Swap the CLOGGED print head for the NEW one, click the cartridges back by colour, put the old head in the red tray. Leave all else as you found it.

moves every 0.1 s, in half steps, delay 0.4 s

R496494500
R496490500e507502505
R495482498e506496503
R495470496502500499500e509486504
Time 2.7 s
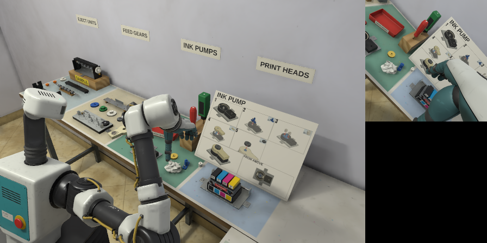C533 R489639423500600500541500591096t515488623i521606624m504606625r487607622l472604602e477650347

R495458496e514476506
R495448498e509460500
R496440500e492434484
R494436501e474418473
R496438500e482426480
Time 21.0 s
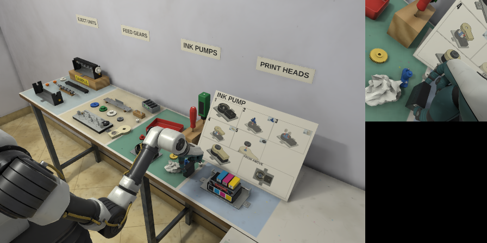C533 R499690455500600501563499577035t515514624i515584625m506544564r490542557l478542552e435678386

R497472499
R502440495t500501500r500500502l501499503
R513418486m500500501r500500502
R539420468
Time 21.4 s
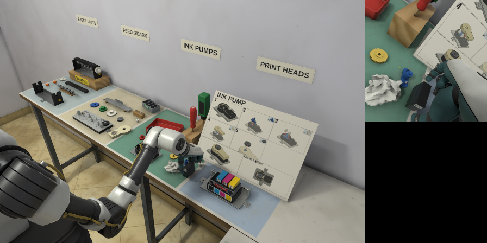C533 R499690455500600501563499577044t515506624i515587625m506543572r490542562l478541556e435678386

R566442449r500499501
R583468435
R589486430r500499501
R589498430
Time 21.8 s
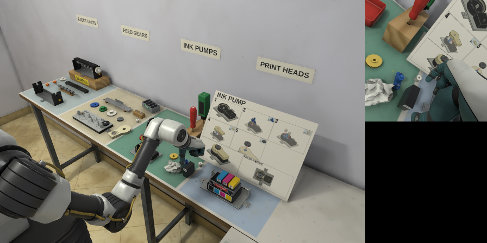C533 R503677453500600500563500577042t515508625i515586625m506544574r490541565l479539559e442674389

R585510434
R560528452
R534544470
R510544488
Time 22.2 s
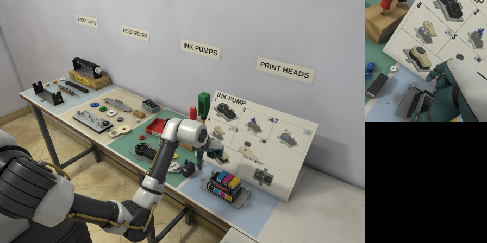C533 R521673440500600500563500577042t515508625i515586625m506544574r490540566l479539559e461670374

R501532497
R498514501
R497504499
hold
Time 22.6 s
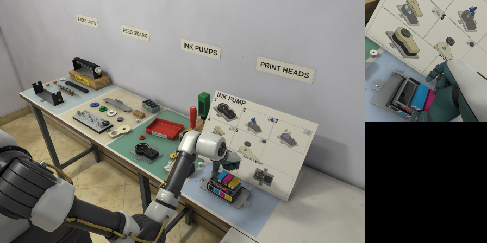C533 R530681433499600500563501577042t515508625i515586625m506544574r490540566l479539559e466669364

hold
hold
Rt500511500i500487500
hold
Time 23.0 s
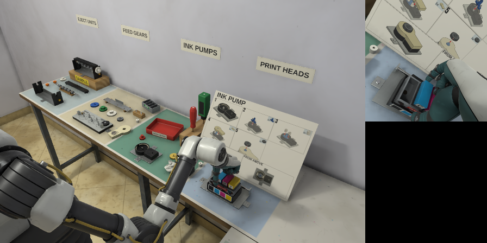C533 R530683433500600500563500577042t515508625i515586625m506544574r490540566l479539559e465670363

Rt500510500i500488500
Rt500509500i500501500
Rt500505500
Rt501513497i502483497m500500499r500500499l500500499
Rt503527492i504465490m500500497r500500497l500500497
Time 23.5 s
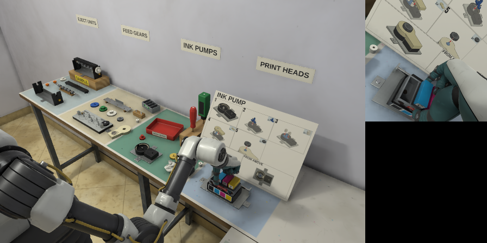C533 R530683433500600500563500577029t515517625i515578625m506544574r490540566l479539559e465670363

Rt504539484i506453481l501500497
R497490499i506455482m500500497r500500497
R497480499t505542483i507455481m500500497r500500497l501501498
R496466500i506454481m500500497l501501498
